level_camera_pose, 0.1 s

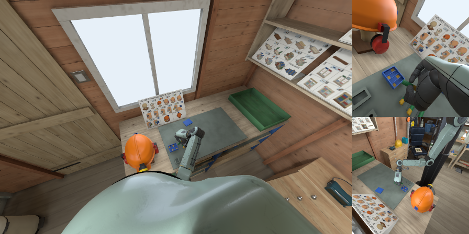R 37 890 436, -2 99 -11, -68 6 73, 1, tips 22 41 129, 25 68 131, 8 54 76, -13 52 67. Base. Head -36 52. Camera 980, 0 78 62, 100 0 0
R509722359498599489432506573001t500500500i500500500m500500500r500500500 B500500500 E500500

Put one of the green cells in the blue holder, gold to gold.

R504722357499599489416505554000t501506498i501495498m500499501 E501500
